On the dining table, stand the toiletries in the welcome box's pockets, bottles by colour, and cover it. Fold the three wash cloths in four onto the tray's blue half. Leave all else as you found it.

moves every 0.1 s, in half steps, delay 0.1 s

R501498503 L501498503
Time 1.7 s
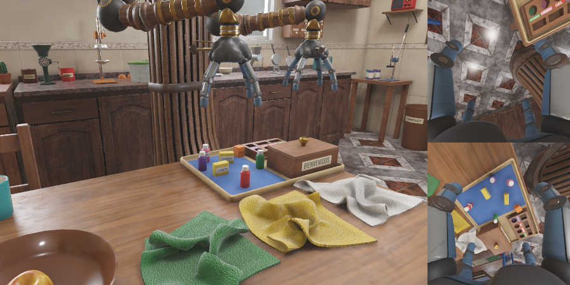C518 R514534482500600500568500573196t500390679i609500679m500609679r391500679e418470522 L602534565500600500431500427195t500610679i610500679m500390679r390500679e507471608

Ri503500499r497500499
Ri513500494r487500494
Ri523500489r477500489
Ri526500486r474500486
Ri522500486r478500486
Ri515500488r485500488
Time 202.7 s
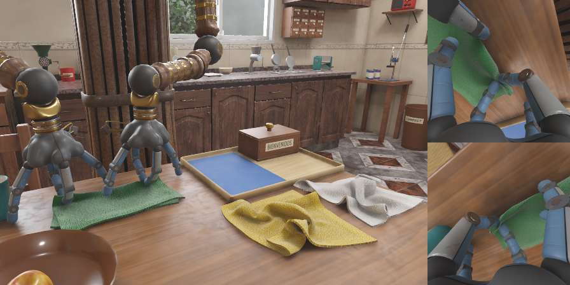C518 R406588419504600504569500427004t500487676i615500677m500510674r384500677e319472457 L453588445495600496431500573002t500513675i616500677m500491673r384500677e497500542

Rt500500499i509500496m500498498r492500496 Lt500500499i508500497m500499500r492500496
Rt500490501i520500489m500511502r480500489 Lt500510502i517500491m500488504r483500491
Rt500483503i523500486m500519504r478500487 Lt500516504i522500487m500480506r472500482
Rt500483503i520500487m500520505r480500486 Lt500516504i517500489m500480506
Rt500490502i514500489m500513503r486500489 Lt500509502i515500489m500487503
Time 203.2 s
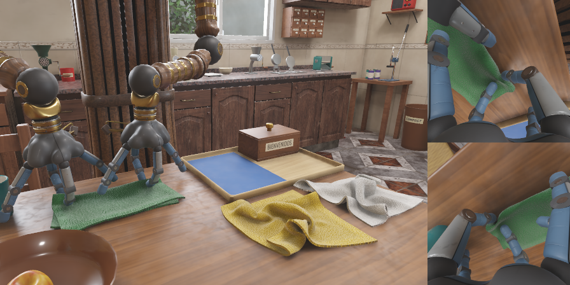C518 R407588419504600504569500427027t500475678i635500666m500522677r365500666e319472457 L453588445495600496431500573027t500525678i634500667m500478677r363500665e497500542

Li509500492r494500495
hold
Li504500496
hold
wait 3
R501494502t500496500m500505500 L501494504i505500496
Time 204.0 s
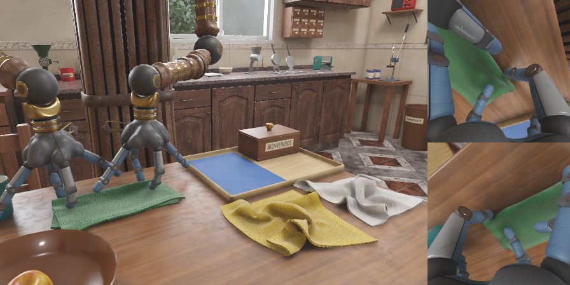C518 R407588419504600504569500427042t500469679i646500657m500531678r354500658e319472457 L453588445495600496431500573042t500531679i643500661m500469679r355500658e497500542

R501488502 L501488504
R499480502t500496500 L503480503
R499474504 L501474502i501500499
R501470502 L503468505
R501468502 L506464508
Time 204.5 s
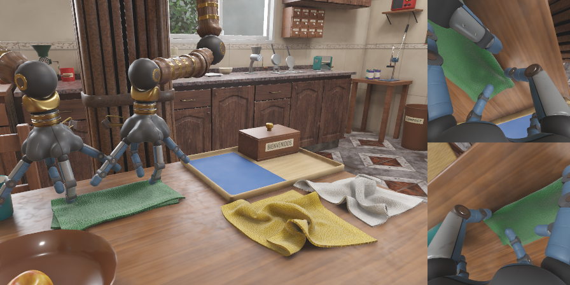C518 R407583419504600504569500427052t500464679i646500657m500535678r354500658e318471457 L453583445495600496431500573042t500531679i647500657m500469679r355500658e499499542

R501472502 L511462507
R501478502 L514460508
R501486502 L524456511
R499492502 L536452514
L549454519
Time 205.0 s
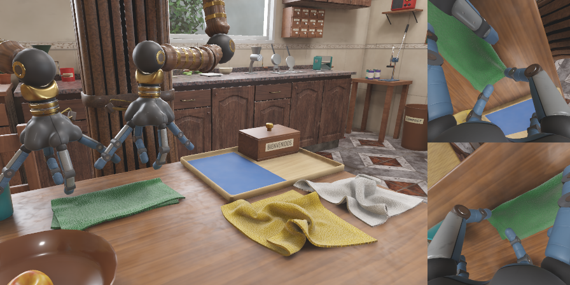C518 R407578419504600504569500427052t500464679i646500657m500535679r354500658e316469456 L458572447496600496431500573042t500531679i647500657m500469679r355500658e508498542

L556458523
L559462526
R502498499 L559464526e553486520
R504498493 L559466526e546486523
R503498488 L560466524
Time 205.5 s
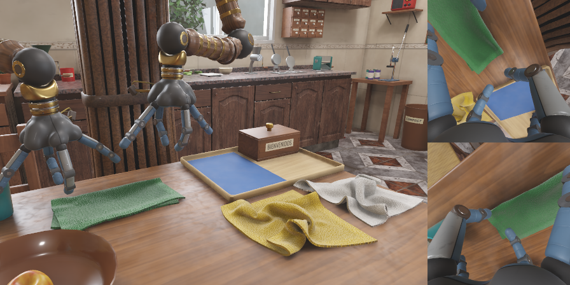C518 R407578418504600504569500427052t500464679i646500657m500535679r354500658e316469456 L473561453495600495431500573042t500531679i647500657m500469679r355500658e526494546

R507498483 L562464525
R510500480 L561466527t500503500m500497500
R510498478 L563470527502502501500t500509500m500492500
R509498475 L567472528502504501500t500511500m500490500
R510498472 L570476531501512498500t500508500
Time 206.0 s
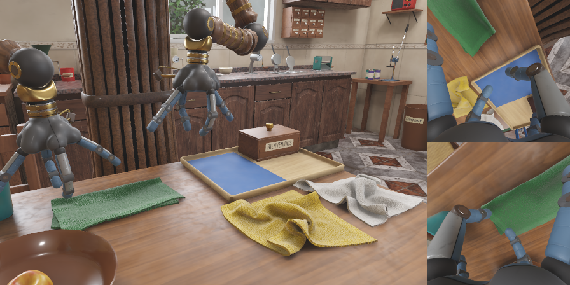C518 R409578412504600504569500427052t500464679i646500657m500535679r354500658e319469452 L492551460495600496432500574055t500538679i647500657m500463679r355500658e543486555

R512498470 L573480536501520498500
R512498470 L577484537502524499500
R512498472 L577484537502524499500
R512498472 L577486537502524499500
R509498475 L577488537501524498500
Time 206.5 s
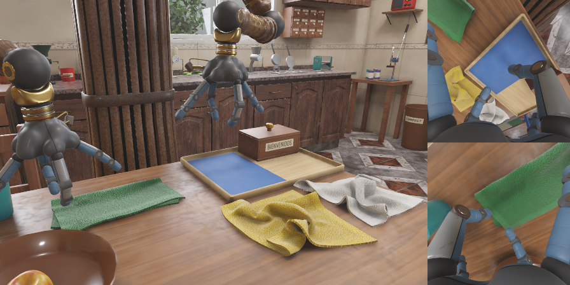C518 R412578404504600504569500427052t500464679i646500657m500535679r354500658e323470448 L511547469496600497448500586063t500542679i647500657m500459679r355500658e558476563

R506498477 L577488539501524496500
R505498481 L577486539501524496500
R506498487 L575486539502524499500
R505500491 L575486539502524499500
L575488537501524498500
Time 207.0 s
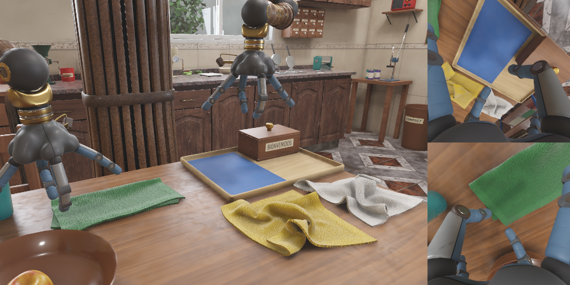C518 R414578398504600504569500427052t500464679i646500657m500535679r354500658e326471445 L532544479498600499470500595063t500542679i647500657m500459679r355500658e572460574

L575488537501522498500
L565488534501520498500
L554488529501518498500
R498498499 L540492521501512498500
L526494513501508498500
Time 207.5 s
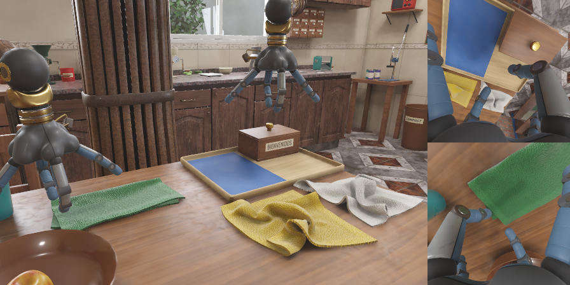C518 R414578398504600504569500427052t500464679i646500657m500535679r354500658e327471444 L551541487500600499490501599063t500542679i647500657m500459679r355500658e581445583

L511498507
hold
L499498502
hold
hold
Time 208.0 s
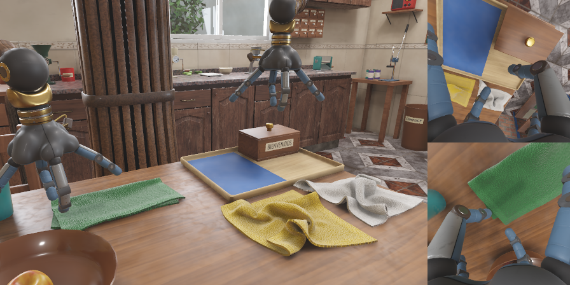C518 R414578397504600504569500427052t500464679i646500657m500535679r354500658e327471444 L553540488500600500492500600063t500542679i647500657m500459679r355500658e582443585

hold
L498500501
R498500501 L496500501
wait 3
R502502501501500502500
R504506501504500507500
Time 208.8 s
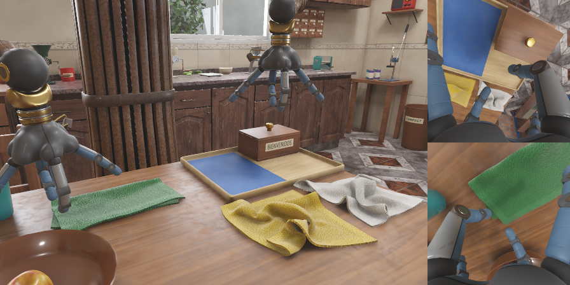C518 R414578397504600504569500427052t500464679i646500657m500535679r354500658e327471444 L553540488500600500492500600063t500542679i647500657m500459679r355500658e582443585

R508512502507500512500
R510516501508500515500
R510520501508498517500
R508522500508498517500
R506520502
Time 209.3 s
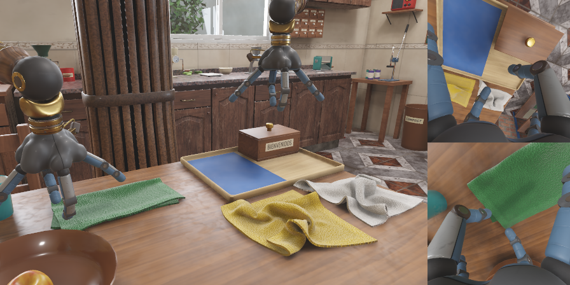C518 R416582397491599511568514428052t500464679i646500657m500535679r354500658e339473436 L553540488500600500492500600063t500542679i647500657m500459679r355500658e582443585

R502516501
R498514501
R498512501
R499512502
R498510499
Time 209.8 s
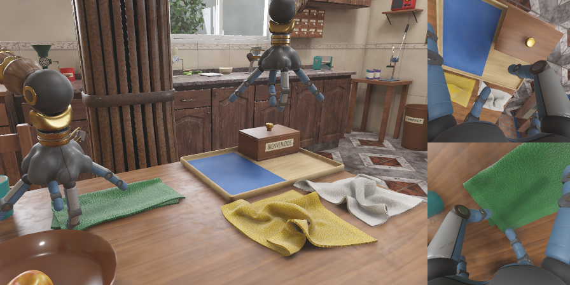C518 R417586398489599512568517429052t500464679i646500657m500535679r354500658e342474436 L553540488500600500492500600063t500542679i647500657m500459679r355500658e582443585

R498508499
R499504502
R497502503
R495500505m500501501 L498498501
R492500506
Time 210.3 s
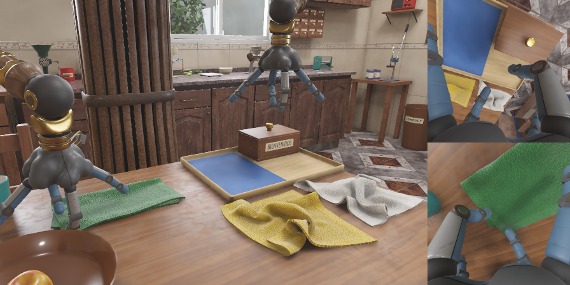C518 R417588397489599512568517428051t500464679i646500657m500535678r354500658e342475436 L553540488500600500492500600063t500542679i647500657m500459679r355500658e582443585

R490500508m500502501
R488500507
R487502509m500502501
R485502510
R485500510
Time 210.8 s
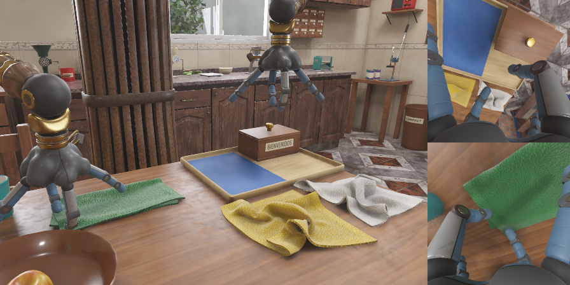C518 R414588399489599512568516428052t500464679i646500657m500536678r354500658e340474438 L553540488500600500492500600063t500542679i647500657m500459679r355500658e582443585

R485500510
R485502508m499501501
R485500508
R485500510
R485500510
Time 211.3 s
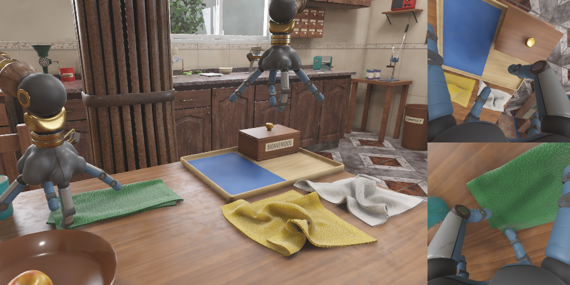C518 R411588402489599512568516428053t500464679i646500657m500536679r354500658e336474440 L553540488500600500492500600063t500542679i647500657m500459679r355500658e582443585

R485500508
R488500507
R490500508
R492500506
R493500504m500500501
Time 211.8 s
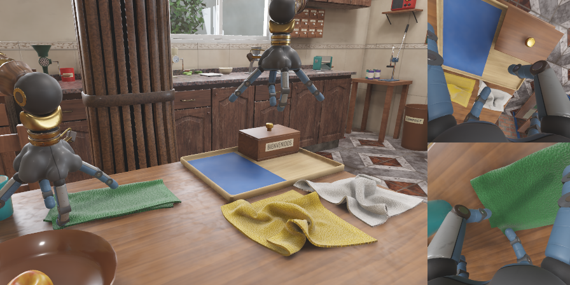C518 R408588404489599512568516428053t500464679i646500657m500537679r354500658e334473442 L553540488500600500492500600063t500542679i647500657m500459679r355500658e582443585

hold
Rm500499500
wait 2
R499498502
R499494502
R499492502
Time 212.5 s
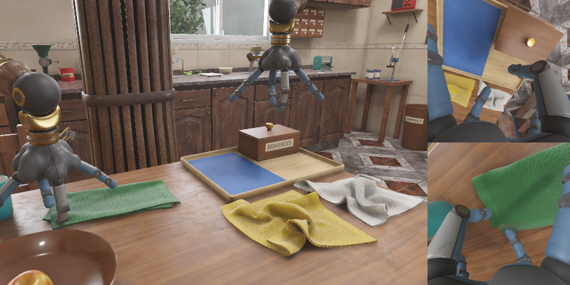C518 R407588404489599512568516428052t500464679i646500657m500535679r354500658e333473442 L553540488500600500492500600063t500542679i647500657m500459679r355500658e582443585

R498488499t500503500m500496500
R499486498t500505500m500494500
R497486495501498498500t500505500
R498488493500490492500t500505500m500494500
R496492491498482485500t500505500
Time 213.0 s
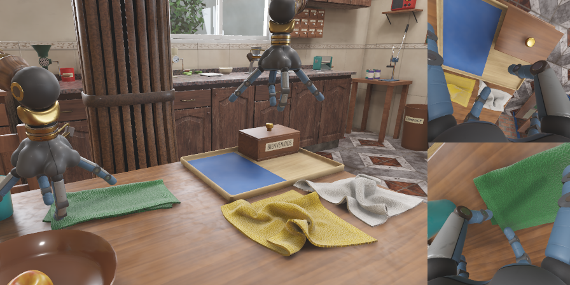C518 R407585403489599512568516429043t500468679i646500657m500531679r354500658e332472441 L553540488500600500492500600063t500542679i647500657m500459679r355500658e582443585

R497498489497478481500t500503499i500500501m500495498r500500501
R495502488497478481500t500507497i498500502m500489495r505500504
R495504488498482483500t500501500i500500501m500499500r501500500
R496508491499488487500r499500499
R499512496500494494500r497500497
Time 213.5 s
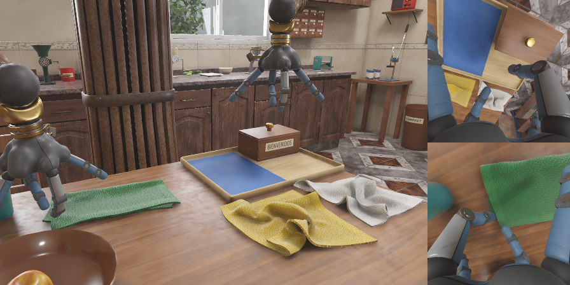C518 R407585400504599509583502444028t500475678i645500658m500523677r360500663e325468442 L553540488500600500492500600063t500542679i647500657m500459679r355500658e582443585

R498514499
R499512502r495500496
R499510502r495500496
R499508502r492500493
R499506502r496500496
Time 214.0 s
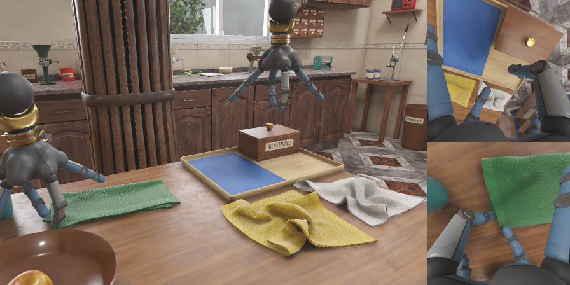C518 R407588399505599509584501445033t500474679i646500658m500526679r358500661e326469443 L553540488500600500492500600063t500542679i647500657m500459679r355500658e582443585

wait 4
Rm500501500
R499500502
hold
hold
R498502501
Rm501501500
